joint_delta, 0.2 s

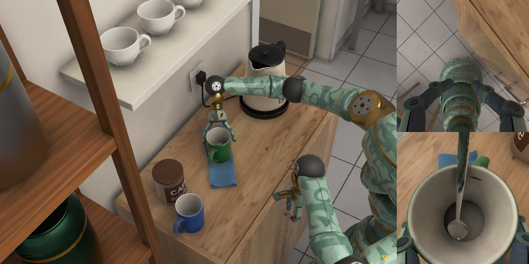R joints 53 60 -31 65 102 -95 6, 435 -350 75, 10 61 -78, 99 -17 0, 83, tips 0 -49 97, 0 47 97. L joints 104 26 -84 124 -89 95 7, 324 11 165, 17 0 -99, 0 -100 0, 17, tips 0 14 97, 0 -14 97. Torso joints 312. Camera 586 569 1130, -7 -67 -74, -98 18 -8

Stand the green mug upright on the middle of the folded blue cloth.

R500501500501500500501500t500497499i500501500 L500500500500500500500501t500500500i500500500
